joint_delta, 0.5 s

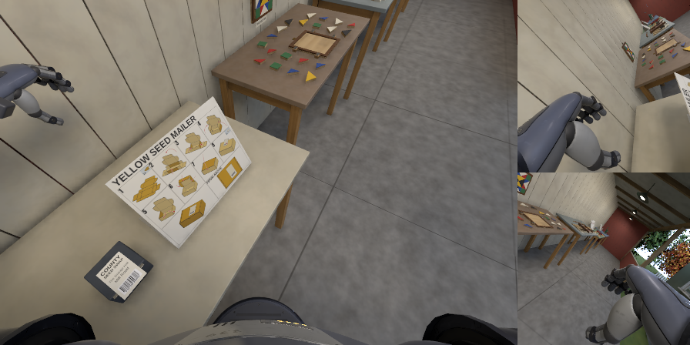R joints -24 50 63 116 57 -68 5, 397 -613 420, 40 -15 -91, 85 -31 42, 71, tips 15 4 125, 21 90 126, 4 90 126, -12 90 122, -28 91 108. L joints 7 58 21 114 59 -65 7, 534 438 422, 42 -3 -91, -90 8 -42, 63, tips 15 -8 125, 21 -86 125, 4 -86 126, -12 -86 121, -28 -88 109. Torso joints 825. Base. Head 0 55. Camera 119 0 746, 58 0 -82, 0 -100 0

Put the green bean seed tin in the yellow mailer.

R501502496499498501503501t500499500i500500500m500500500r500500500l500500500 L500500500499501500499501t500500500i500500500r500500500l500500500 B500500566
